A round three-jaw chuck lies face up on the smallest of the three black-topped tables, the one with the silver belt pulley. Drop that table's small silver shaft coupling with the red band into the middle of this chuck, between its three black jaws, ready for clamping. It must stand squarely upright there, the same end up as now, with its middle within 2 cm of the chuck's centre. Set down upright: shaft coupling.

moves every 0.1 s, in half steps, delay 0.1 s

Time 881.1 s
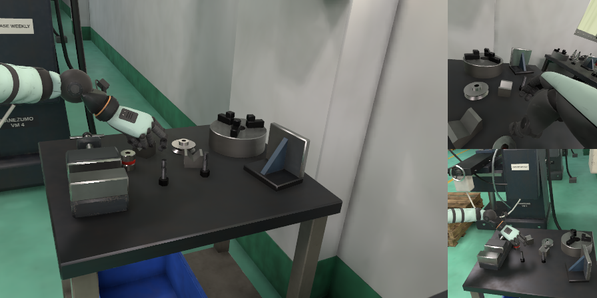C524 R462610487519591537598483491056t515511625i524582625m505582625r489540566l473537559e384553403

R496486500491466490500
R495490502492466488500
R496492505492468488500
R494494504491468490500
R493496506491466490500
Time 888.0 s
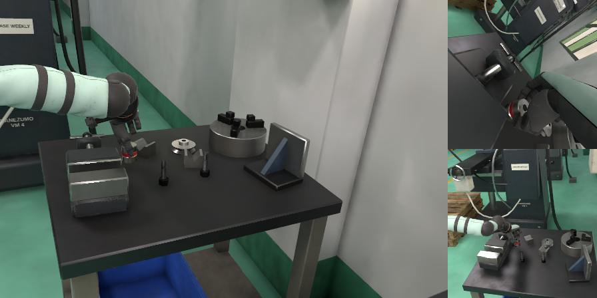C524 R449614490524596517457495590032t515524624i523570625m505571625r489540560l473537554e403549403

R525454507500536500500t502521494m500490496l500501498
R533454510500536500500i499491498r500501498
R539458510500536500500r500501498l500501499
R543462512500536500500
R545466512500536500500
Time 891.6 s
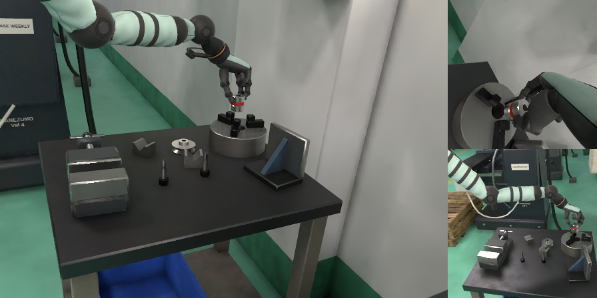C524 R521590540524596484568495573031t515524624i523570625m505571625r488542556l472539551e436535468

Rt503520494i499490497m500490497r500501500l500501499
hold
hold
hold
hold
R501502503
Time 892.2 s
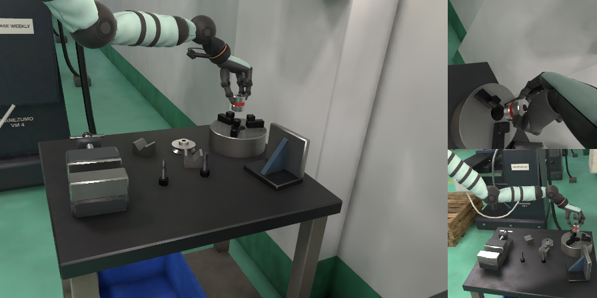C524 R521591539523596484568495573031t515524624i523570625m505571625r488543556l472540551e436535467

R500508504
R500516506
R500524506
R500528504
R502530501
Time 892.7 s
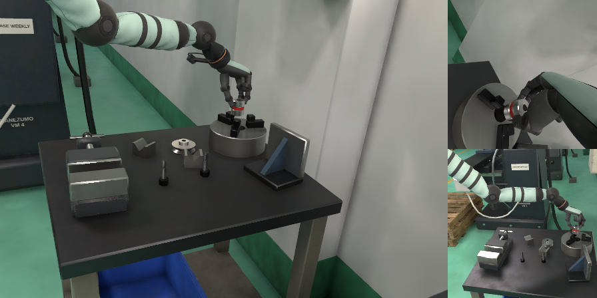C524 R521596541523596484568496573031t515524624i523570625m505571625r488543556l472540551e437534469

R501530498
R500528500
R500524500
R500520500
R499516502
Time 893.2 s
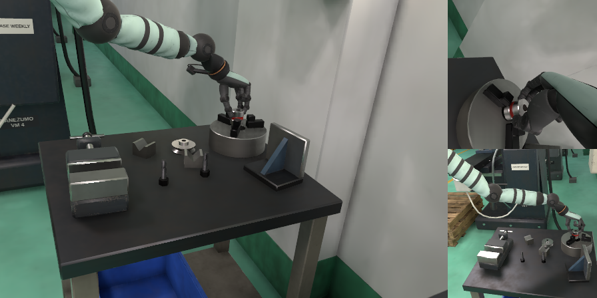C524 R521604540523596484568495573031t515524624i523570625m505571625r488543556l472540551e438533470

R499512502
R502508501
hold
R500502500
hold
hold
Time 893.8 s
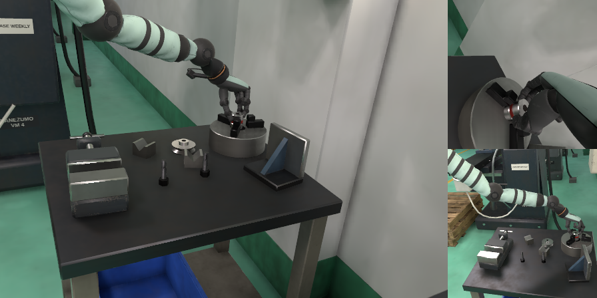C524 R521606541524596484568495573031t515524624i522569625m505571625r488543556l472540551e439532470

Rt501510498i500495499m500495499
Rt500501500i500500501m500499500
R500500500t500499500i500501500m500501500
hold
Rt500500499i500501500m500501500
Ri500501500m500502500
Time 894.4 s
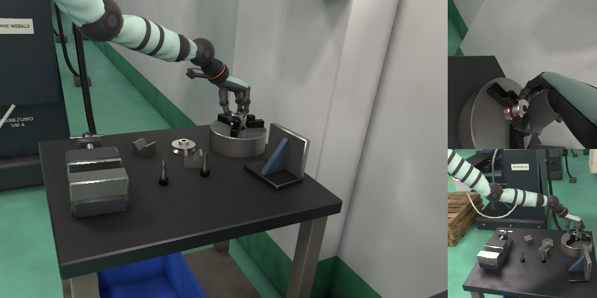C524 R521606541524596484568495573035t515521624i523571625m505572625r488543556l472540551e439532470

Rt500498500i500503500m500504500
R500498500i500502500m500505500
R500484500m500505500
R499464502m500505500
R494438504t500499500i500501500m500501500r500499503l500499503
R488418508t500499500m500499500r500499505l500499504
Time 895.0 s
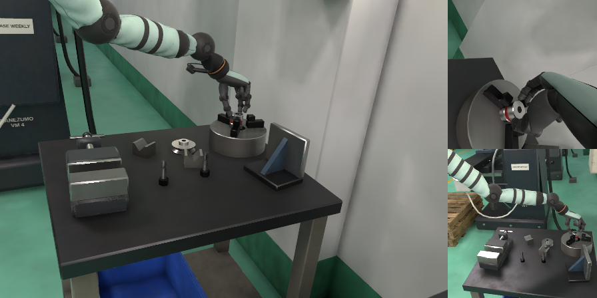C524 R520600541524596484568495573041t515520624i523573625m505577624r488543556l472540551e438533469

R483408511i500502500r500499505l500499504
R480406514m500499501r500499506l500499505
R482428513r500499505
R490456509r500499504l500499504
R497480503
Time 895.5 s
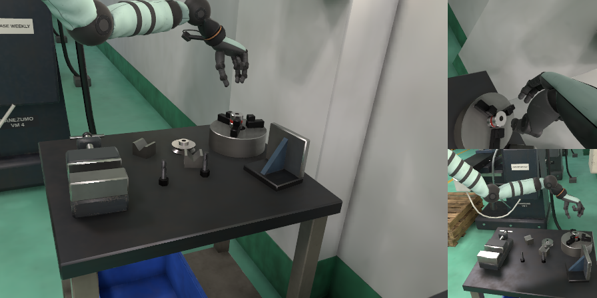C524 R516578544524596484568495573042t515519624i523575625m505576625r489540565l473538558e434534471

Rt500499501
R500502500500500500500
R500502500
hold
hold
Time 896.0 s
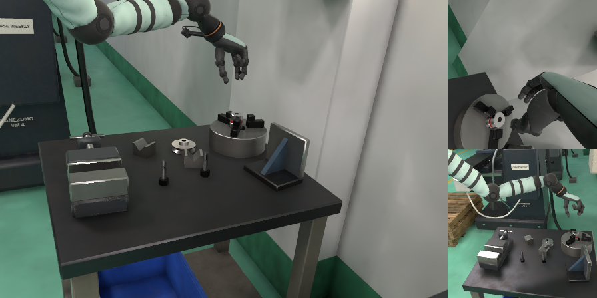C524 R516577544524596485568495573043t515518625i523575625m505576625r489540566l473538559e434534471

hold
hold
hold
hold
hold
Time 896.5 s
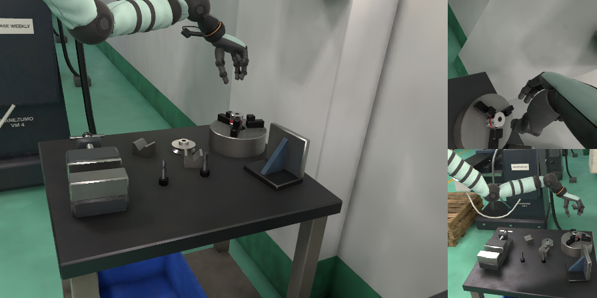C524 R516577544524596484568495573043t515518625i523575625m505576625r489540566l473538559e434534471

done
